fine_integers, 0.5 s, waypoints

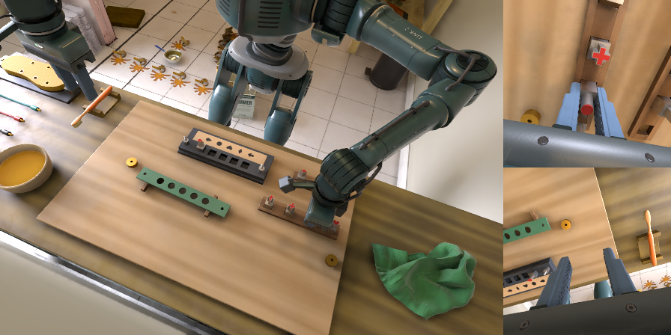R 543 -150 1085, 0 0 -100, 0 -100 0, 40. L 473 370 897, -1 0 -100, -99 -10 1, 18. Base. Camera 774 316 1486, -50 -19 -84, -46 88 8
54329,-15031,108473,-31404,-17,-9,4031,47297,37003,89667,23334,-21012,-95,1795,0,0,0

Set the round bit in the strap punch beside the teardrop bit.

54311,-15043,108488,-31413,6,-5,4031,46427,30521,95502,23338,-21001,-76,1203,-13,1,0
